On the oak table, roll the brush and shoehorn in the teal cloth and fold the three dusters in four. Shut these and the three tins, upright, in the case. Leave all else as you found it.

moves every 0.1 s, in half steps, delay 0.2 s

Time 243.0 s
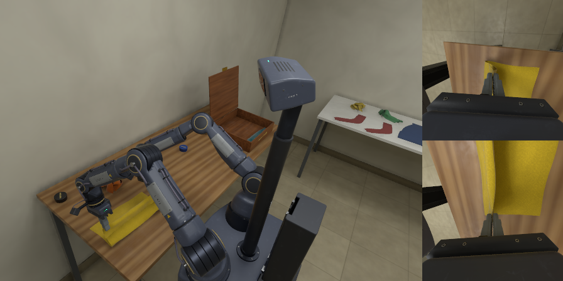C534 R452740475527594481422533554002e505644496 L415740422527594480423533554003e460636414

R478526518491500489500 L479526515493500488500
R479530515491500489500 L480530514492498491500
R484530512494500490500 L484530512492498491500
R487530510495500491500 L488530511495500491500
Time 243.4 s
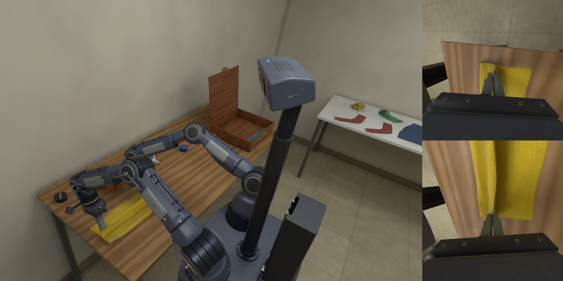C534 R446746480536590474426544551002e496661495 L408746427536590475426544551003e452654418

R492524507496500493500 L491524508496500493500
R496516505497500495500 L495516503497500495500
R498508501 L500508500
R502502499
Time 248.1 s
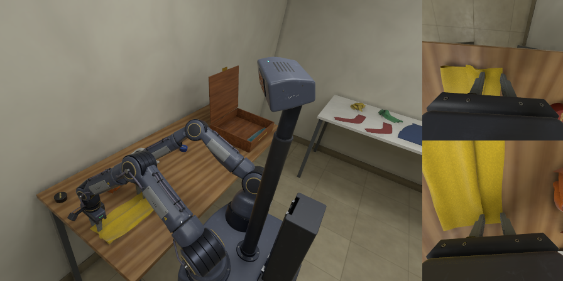C534 R435755487500600500418500557034e499651493 L398755434500600500418500557035e456645416

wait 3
R502494499 L502494499
R502488499 L502488499
R500484500 L501484502
R499486503 L499484503
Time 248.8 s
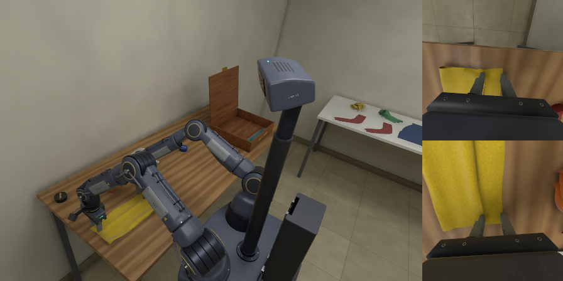C534 R435755487500600500418500557034e499651493 L398755434500600500418500557035e456644416

R498490504 L495490503
R496496505 L493496504
R492500507 L491500508
R492502507 L487500510
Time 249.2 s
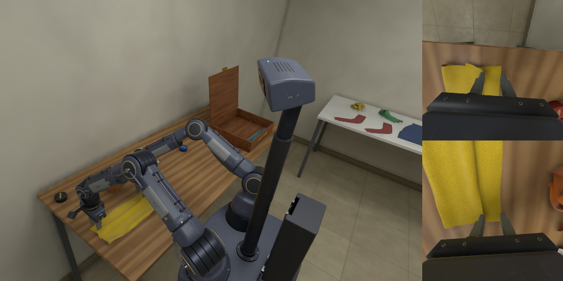C534 R434752488500600500418500557034e500650493 L397752435500600500418499557035e456644415

R494502506 L489502509
R497502502 L496504505
R498508501 L498508501
R500514500 L500512500
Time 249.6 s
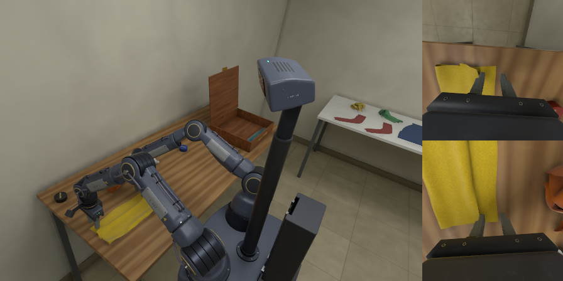C534 R432753489500600500418500557034e499652493 L395753436500600500418500557035e454646416

R503512501 L502510499
R506506499 L505506497
R509500495 L509502495
R510498494 L512500493
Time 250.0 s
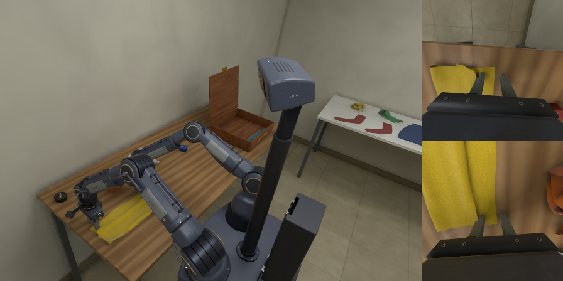C534 R432755490500600500418500557034e498654493 L394755437500600500418500557035e454648416

R509498492 L514498492
R512498493 L515496489
R512498493 L513498490
R510498494 L510498494
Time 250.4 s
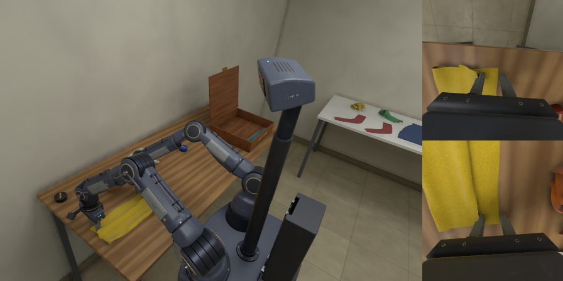C534 R433756489500600500418500557034e499653493 L396756435500600500418499557035e454647416

hold
hold
hold
R505498497500500500494 L505498497500500500494
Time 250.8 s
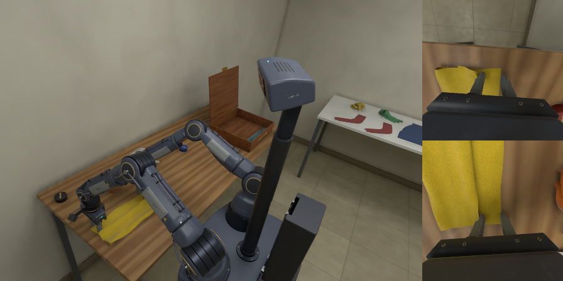C534 R435755487500600500418500557034e499651493 L398755434500600501418499557035e455645415

R507498496 L509498495
hold
R503498498 L503498498
hold
hold
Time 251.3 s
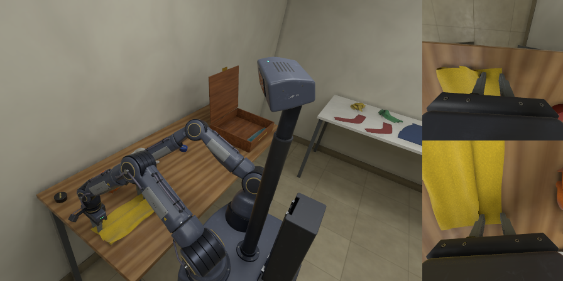C534 R436755487500600500418500557034e499651493 L399755434500600500418500557029e455644415

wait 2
R502500499
R502504499 L502502499
R502506499 L502506499
R502506499 L502506499
